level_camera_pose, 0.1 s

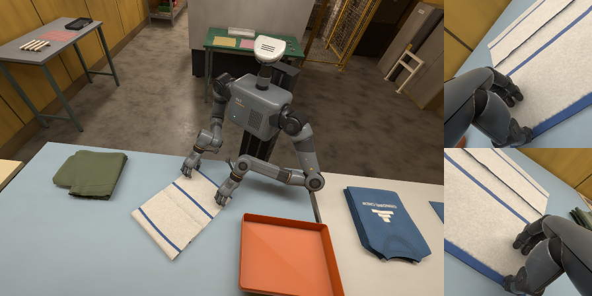R -87 941 662, -1 100 0, -65 -1 -76, 46, tips 17 16 124, 26 78 125, 6 78 124, -15 78 121. L 81 940 515, 0 100 -1, 65 1 76, 46, tips 17 -16 124, 26 -78 125, 6 -78 124, -15 -78 121. Base. Camera 959, 6 74 67, 100 -8 0
R478735416499600500435499424046t500500500i500500500m500500500r500500500 L520735379500600499565501576046t500500500i500500500m500500500r500500500 B500500500

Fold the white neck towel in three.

R478736415499600500435500424040t500504500i500496500m500496500r500496500 L520736379500600499565500576039t500495500i500504500m500504500r500504500
